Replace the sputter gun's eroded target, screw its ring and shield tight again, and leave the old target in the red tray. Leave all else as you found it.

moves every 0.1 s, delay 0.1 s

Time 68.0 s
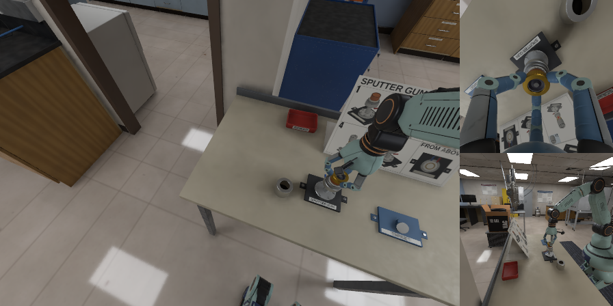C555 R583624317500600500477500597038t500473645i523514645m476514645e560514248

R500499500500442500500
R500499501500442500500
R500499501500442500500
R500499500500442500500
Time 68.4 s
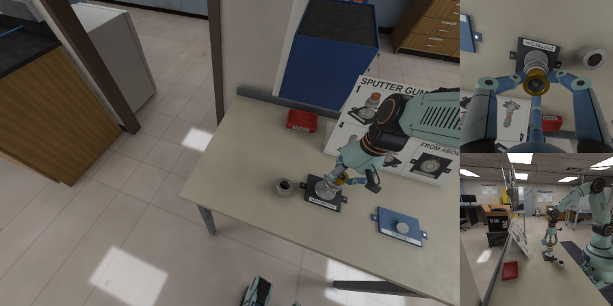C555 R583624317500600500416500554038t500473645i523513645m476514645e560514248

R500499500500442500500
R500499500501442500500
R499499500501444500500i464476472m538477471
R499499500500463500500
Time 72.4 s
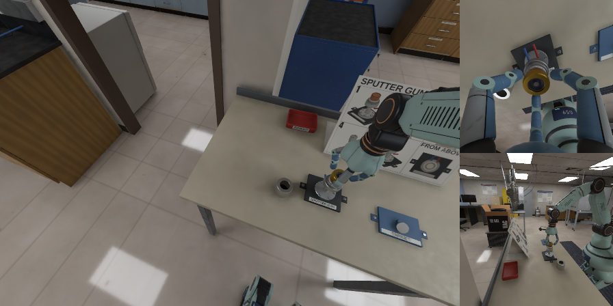C555 R583624317500600500530500404050t500467646i529517646m471516647e560514248

R500500500500498500500t500505500i496498500m505498500
R500500500500496500500t500505500i496498500m504498500
R500500500500491500500t500501500i499500500m501499500
R500500500500483500500t500513495i484490493m517490492
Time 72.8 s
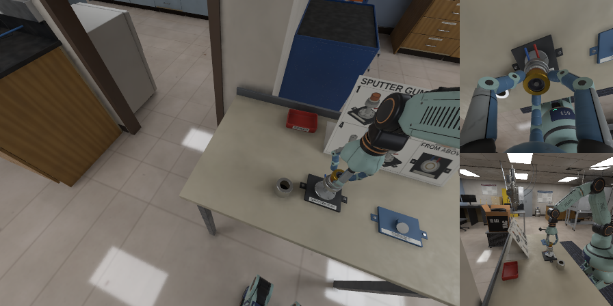C555 R583624317500600500534500406042t500471647i526516647m475514647e560514248

R500500500500466500500t500525488i470481482m532482481
R500500500500450500500t500530484i465478476m537480475
R500499500500443500500i467479477m535481476
R500499500500441500500t500528486i468479478m534482477
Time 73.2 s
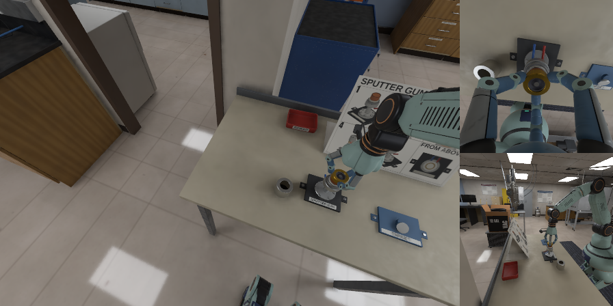C555 R583624317500600500580500440038t500473646i524515646m477513646e560514248

R500499500501441500500t500527486
R500499500501442500500i468478478
R500499500500442500500
R500499501500441500500t500528486i467477477m535482477
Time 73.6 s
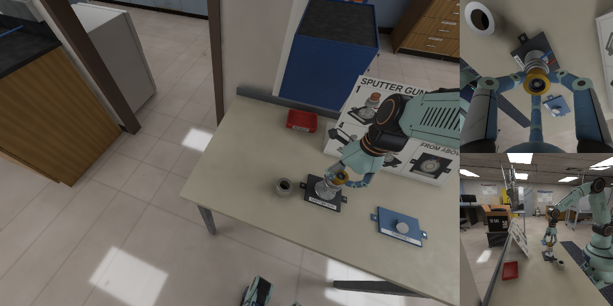C555 R583624317500600500597500526038t500473646i524515646m477513646e560514247

R500499501500441500500
R500499500500441500500
R499499501500442500500
R499499501500442500500
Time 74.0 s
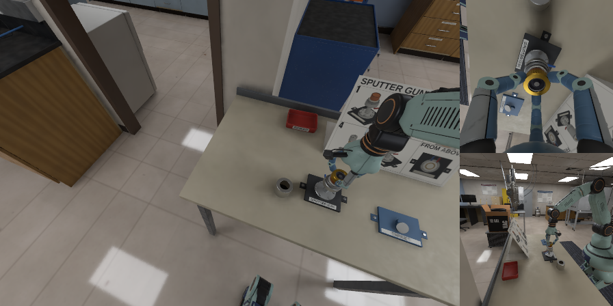C555 R583624317500600500541500591038t500473646i524515646m477513646e560514248

R499499500500442500500
R499499500500441500500
R499499500500441500500
R499499500500441500500
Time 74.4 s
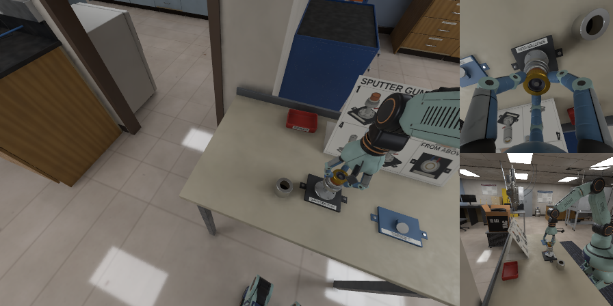C555 R583624317500600500455500589038t500473646i524515646m477513646e560514248

R499499500500441500500
R499499499500441500500
R499499499500442500500
R499499499500442500500
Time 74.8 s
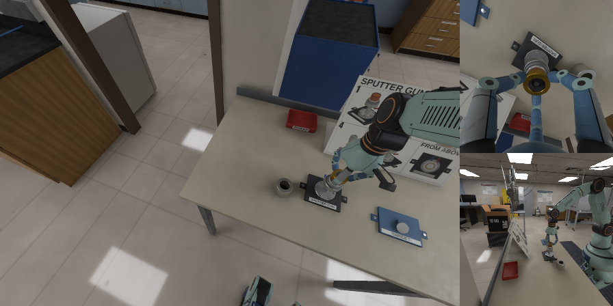C555 R583624317500600500402500521038t500473646i524515646m477513646e560514248

R499499499500441500500
R500499499501445500500
R500499499500465500500
R500499499500488500500
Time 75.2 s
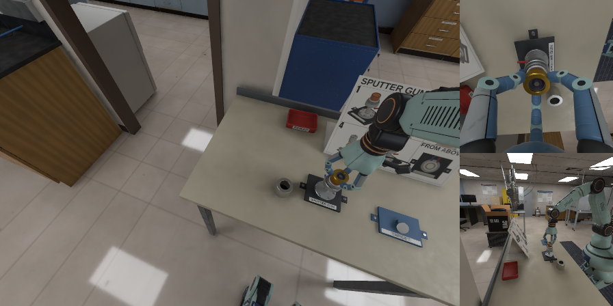C555 R583624317500600500418500443038t500473646i524515646m477513646e560514248

hold
hold
R500499499500501500500t500521491i474482485m528486485
R500499499500503500500t500508497i491493496m510495496
R500499499500509500500t500499500i501500500m499500500
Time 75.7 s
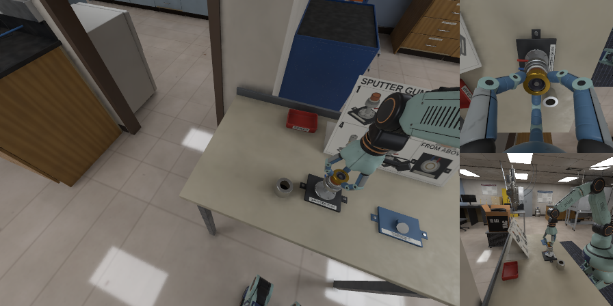C555 R583624317500600500421500439038t500473646i524515646m477513646e560514248

R500499499500517500500t500497500i502502500m497501500
R500500499500534500500t500496500i503503500m496502500
R500500500500550500500t500494500i505503500m494504500
R500500500500558500500i504502500m494503500
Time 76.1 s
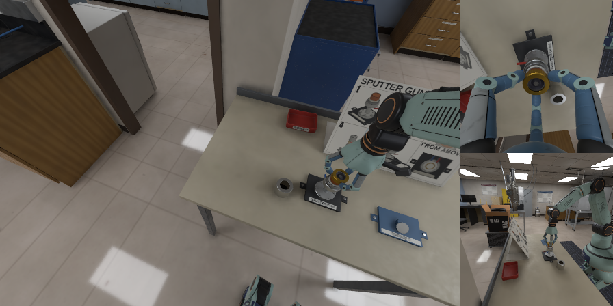C555 R583624317500600500407500464046t500469646i527516646m474515646e560514247

R500500500500559500500t500498500m497502500
R500500500500558500500
R500500500500559501500
R500500500500559501500
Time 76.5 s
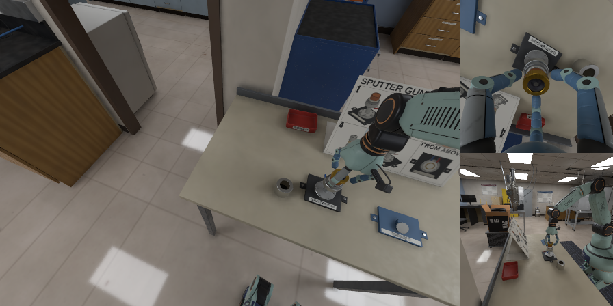C555 R583624317500600500413500550055t500465646i530518646m469518647e560513247

R500500500499559501500
R500500500499558500500
R500500500500558500500
R500500500500559500500
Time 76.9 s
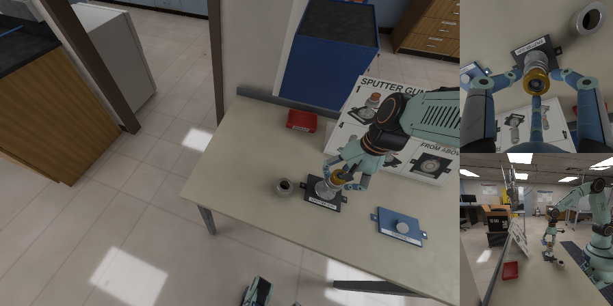C555 R583624317500600500484500599055t500465646i530518646m469518647e560514248

R501500500500558500500
R500500501500559500500
R500500500500559500500
R500500500500559500500
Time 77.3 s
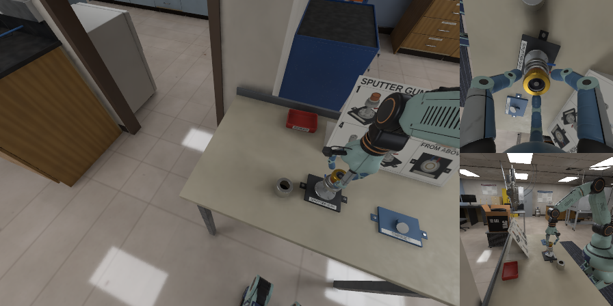C555 R583624317500600500567500574055t500465646i530518646m469518647e560514248

R500500500500559500500
R500500500500558500500
R500500500500559500500
R500500500500559500500
